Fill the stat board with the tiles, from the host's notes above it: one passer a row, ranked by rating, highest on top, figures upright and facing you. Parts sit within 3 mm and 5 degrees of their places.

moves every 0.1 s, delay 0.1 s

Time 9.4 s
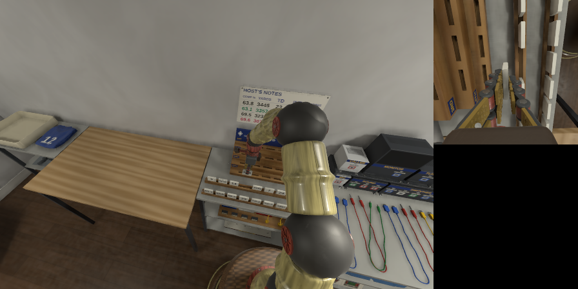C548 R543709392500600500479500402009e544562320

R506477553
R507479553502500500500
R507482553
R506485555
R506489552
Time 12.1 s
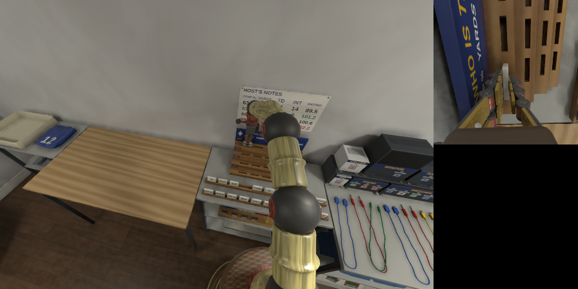C548 R547704440500600502479502402009e547587343

hold
hold
hold
hold
hold
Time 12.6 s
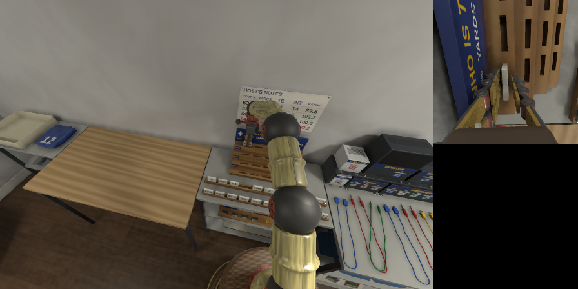C548 R547704439500600502480502402020e547587343

R501496499
R501484499
R502470497
R507460487
R514460474
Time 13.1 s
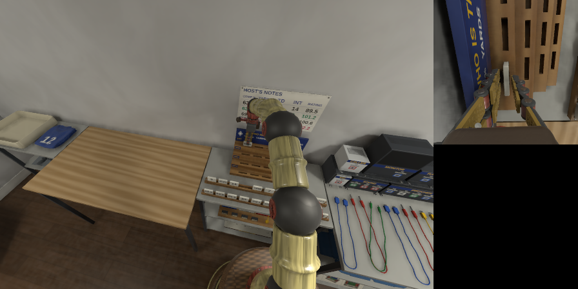C548 R548699439500600502480502402020e547584341

R523469462
R528483455
R530496450
R531501451
R530505451498500500500
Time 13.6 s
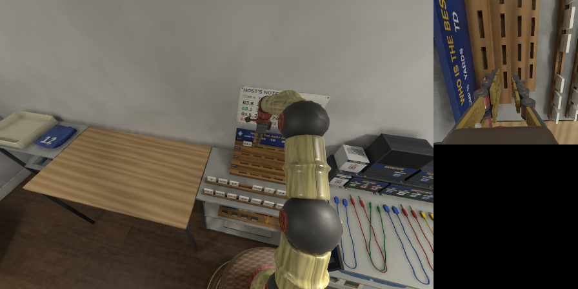C548 R559687421500600503480503402020e552566327

R530507451
R529509451
R529511451
R529513451
R529514452499500500500
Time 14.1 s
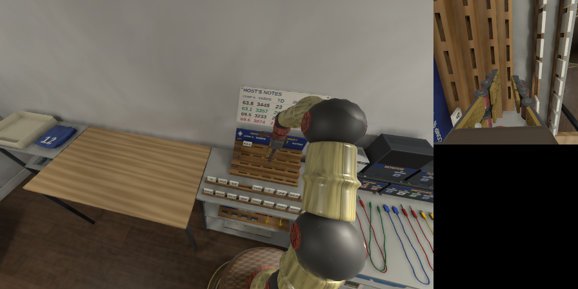C548 R575691397500600502479502402020e559557314

R528516453
R527518453
R527519454
R527520455499500499500
R527522455
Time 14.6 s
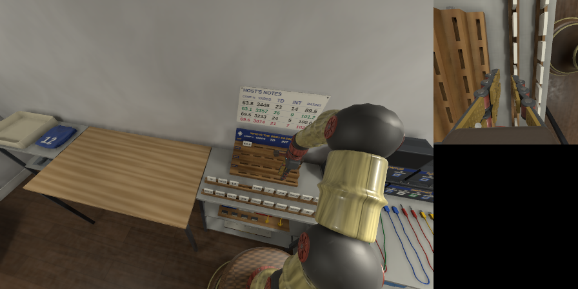C548 R590701373499600502479502402020e566554305

R526524456
R525528457499500500500
R523530460
R519531467
R513529475
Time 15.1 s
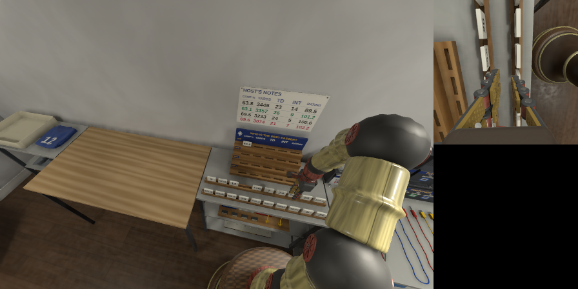C548 R604715352499600501479500402020e576557302

R507523485
R503517492
R501509497
hold
hold
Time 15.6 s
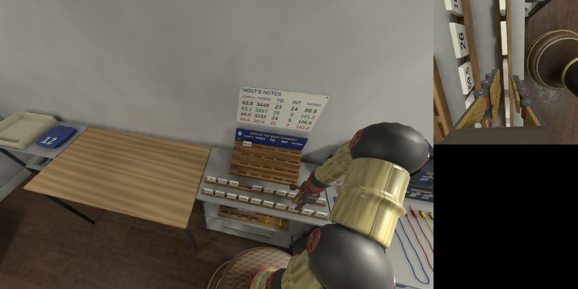C548 R608727345499600500479500402020e582563304

hold
R499498499
hold
R498498499
hold
R498498499
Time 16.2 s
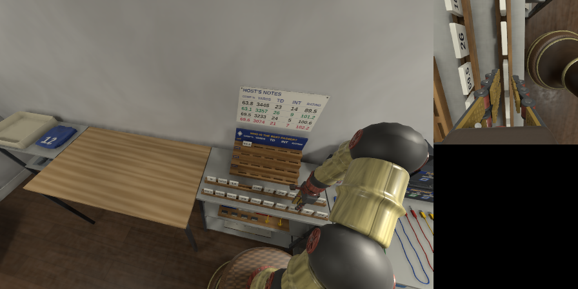C548 R608726345500600500479500402020e582563304

hold
hold
R499504499
R500511499
R500520499
R500522499
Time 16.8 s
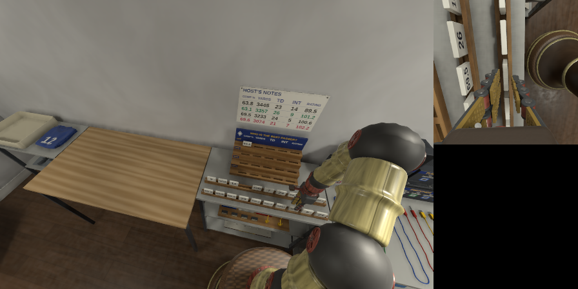C548 R608729345500600500479500402020e583565306

R499515499
R499504499500500499500
hold
hold
R499498499500500500480
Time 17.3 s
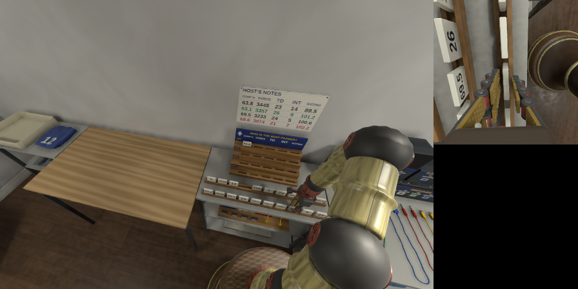C548 R607735345500600500479500402020e585570309

hold
hold
hold
hold
hold
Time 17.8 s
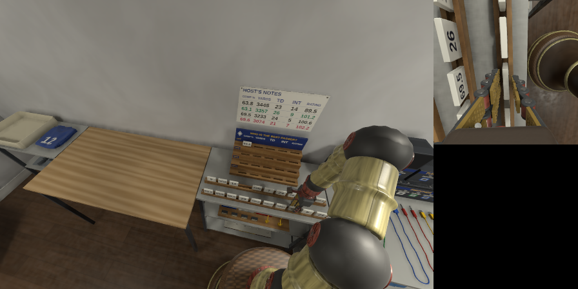C548 R607735345500600500479500402018e585570309

hold
hold
hold
hold
R499496499
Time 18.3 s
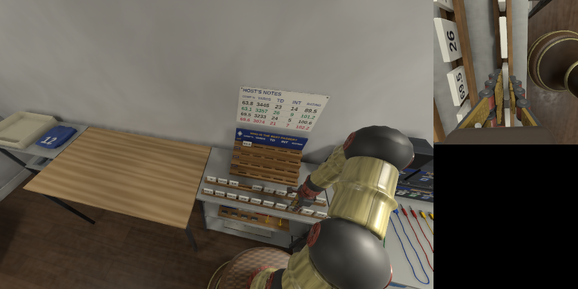C548 R607735345500600500479500402009e585570309

R499485499
R499471500
R497456505
R494450511
R489452521
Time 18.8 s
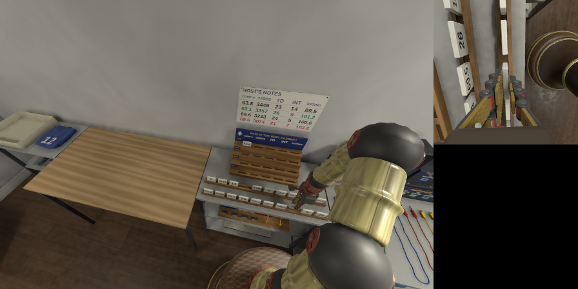C548 R607725345500600500479500402009e581563304

R486458531
R482466540
R481472544
R479477546
R479480547502500500500
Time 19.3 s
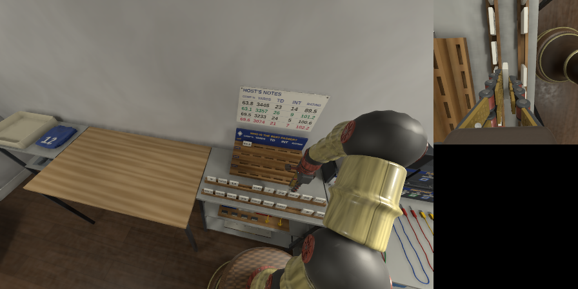C548 R600706362500600499479499402009e571554303

R478484547
R478486548
R477489549
R477491550
R477493549
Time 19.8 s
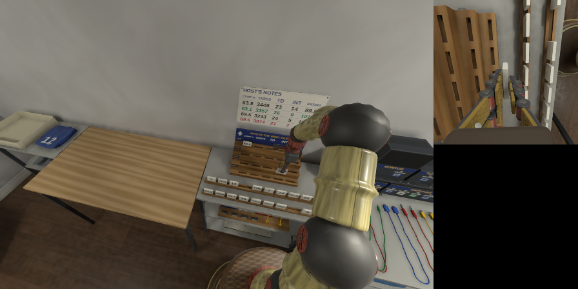C548 R588698387501600500479500402009e565558312

R478493549
R478494548502500501500
R478496549
R477498549
R477499548
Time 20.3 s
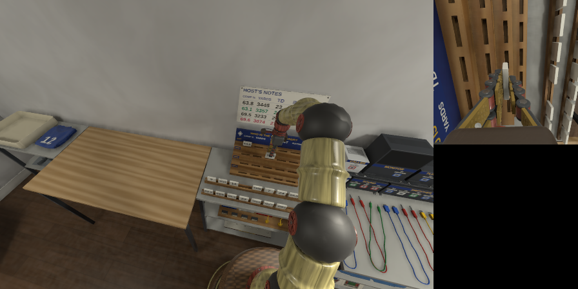C548 R576696415500600501479501402009e559570329

R480500543
R484501536502500500500
R489502525
R492501516
R496500507
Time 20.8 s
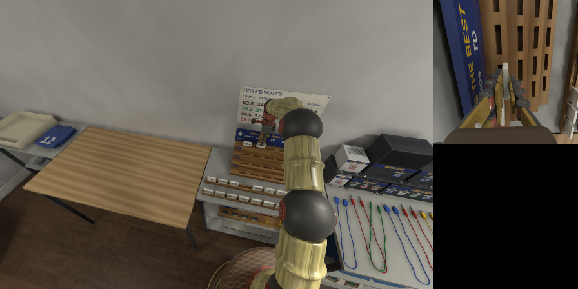C548 R567697433500600501479501402009e557580337

hold
hold
hold
hold
hold
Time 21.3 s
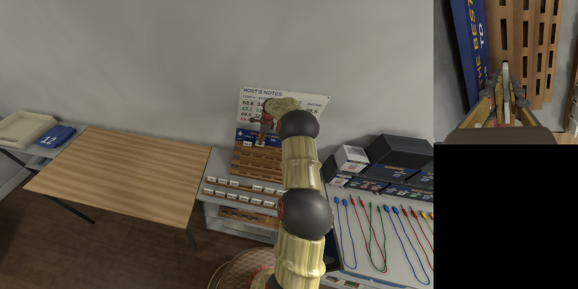C548 R566698435500600502479502402009e556582339

hold
hold
R501498498
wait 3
R499503499
R499508499
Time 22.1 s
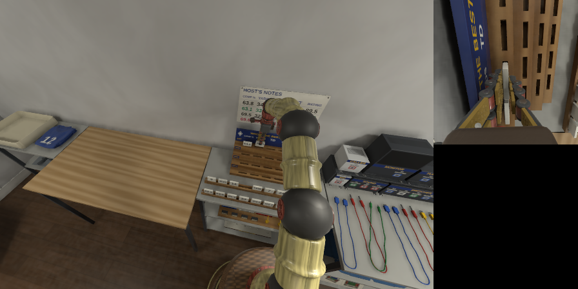C548 R566698435500600502479502402009e556582339

R499511499
R500510499
R500508499
R500506498
hold
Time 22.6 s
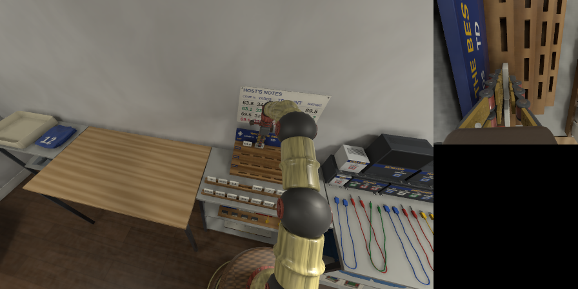C548 R566703435500600502479502402009e556584340

hold
R500500499500500500511
hold
hold
hold
